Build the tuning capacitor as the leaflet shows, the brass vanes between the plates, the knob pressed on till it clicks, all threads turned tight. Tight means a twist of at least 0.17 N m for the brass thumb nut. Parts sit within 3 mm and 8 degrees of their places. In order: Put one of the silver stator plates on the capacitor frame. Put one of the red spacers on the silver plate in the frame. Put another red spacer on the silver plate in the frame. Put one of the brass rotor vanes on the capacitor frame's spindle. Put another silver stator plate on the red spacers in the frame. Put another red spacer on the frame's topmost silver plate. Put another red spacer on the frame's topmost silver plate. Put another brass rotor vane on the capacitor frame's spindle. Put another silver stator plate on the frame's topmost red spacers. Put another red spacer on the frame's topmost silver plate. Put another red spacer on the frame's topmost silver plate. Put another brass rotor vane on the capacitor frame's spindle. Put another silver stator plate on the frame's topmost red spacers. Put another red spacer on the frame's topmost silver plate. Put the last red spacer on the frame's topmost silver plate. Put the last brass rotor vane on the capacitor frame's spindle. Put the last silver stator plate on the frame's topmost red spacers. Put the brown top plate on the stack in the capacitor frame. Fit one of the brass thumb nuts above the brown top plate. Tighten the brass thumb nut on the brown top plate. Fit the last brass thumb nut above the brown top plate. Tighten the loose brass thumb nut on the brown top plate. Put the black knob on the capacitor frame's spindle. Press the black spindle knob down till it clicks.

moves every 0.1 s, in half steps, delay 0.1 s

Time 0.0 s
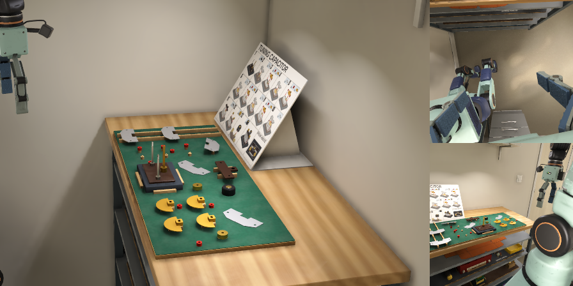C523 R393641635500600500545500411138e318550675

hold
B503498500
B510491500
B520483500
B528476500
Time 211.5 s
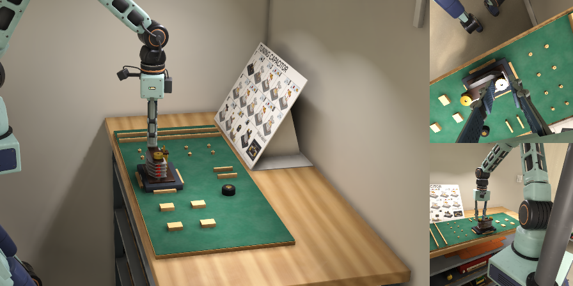C523 R468684697500600500496500600027e403560672

hold
hold
hold
R500500500500508500494
R500500500500544500500
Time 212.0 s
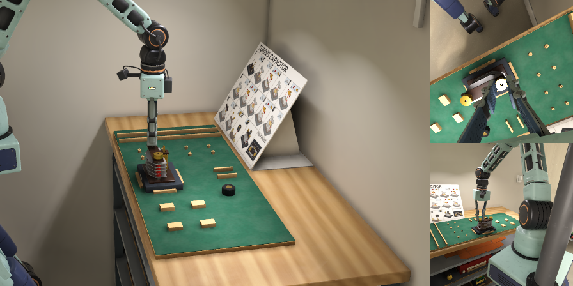C523 R468684697500600500497500600023e403560672

R500500500500582500500
R500500500500602500500
R500500500500606500500
R500500500500606500500
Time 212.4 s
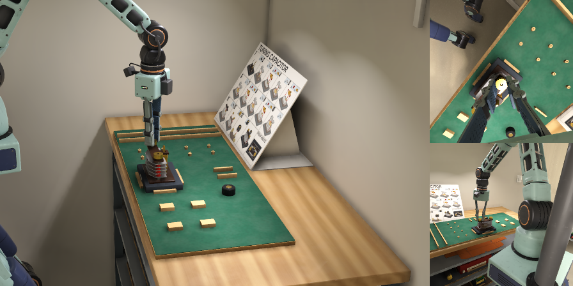C523 R468684697500600500554500584023e402559676

R500500500500606500500
R500500500500604500500
R500500500500606500500
R501500498498606499500
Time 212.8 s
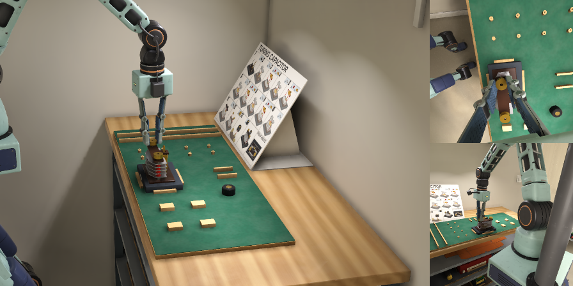C523 R468684697500600500598499521023e401559681

R501500498498606499500
R501500498500604500500
R499500498500606500500
R499500498500606500500
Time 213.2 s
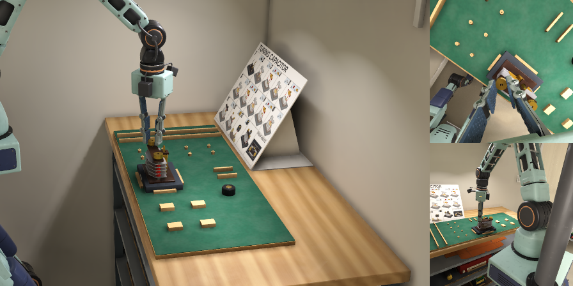C523 R468684697501600500584499446023e400559685

R499500498500606500500
R499500498500604500500
R498500499499606502500e496502530
R498500499499604502500
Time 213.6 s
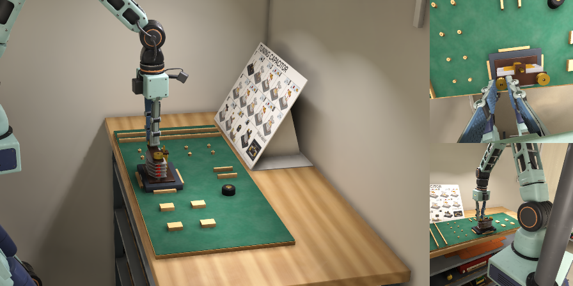C523 R468684697501600500520500402023e399559690

R498500499498606499500
R498500499498606499500
R498500499500606500500
R498500499499606502500
